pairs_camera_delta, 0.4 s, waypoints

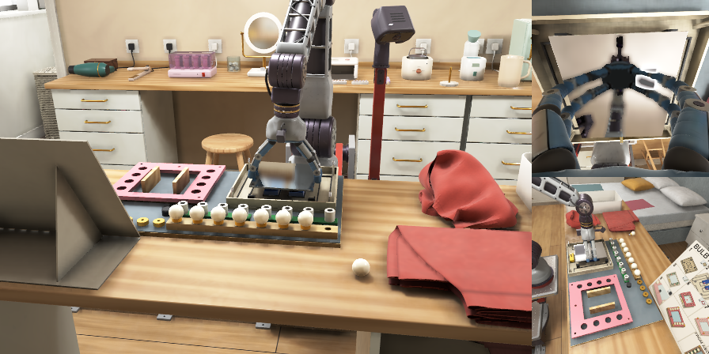R 47 -7 1235, -1 92 40, -99 -7 15, 126, tips 18 -79 143, 18 79 143, -18 79 144, -18 -79 144. Base. Camera 1314, -2 -93 -37

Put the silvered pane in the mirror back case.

position x=+0 y=+5 z=+2 rotation rx=+1.0 ry=+0.0 rz=-0.2 thumb thumb_x=+0 thumb_y=+18 thumb_z=+6 index index_x=+0 index_y=-25 index_z=+7 middle middle_x=+0 middle_y=-28 middle_z=+8 ring ring_x=+0 ring_y=+30 ring_z=+8 | base forward=+0 left=+0 turn_left=+0.0
